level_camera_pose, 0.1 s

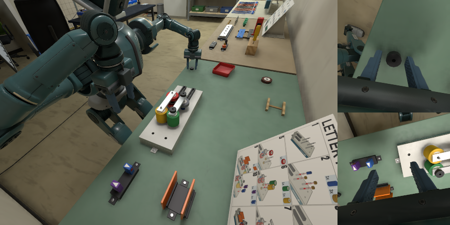R -154 300 361, 0 100 1, 43 -1 90, 62. L 138 523 978, 0 100 0, 98 0 -19, 44. Base. Camera 542, -3 70 71, 100 5 0
R462575340500600501543499590062 L534631495500600500598500481044 B500500500

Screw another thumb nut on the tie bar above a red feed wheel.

hold
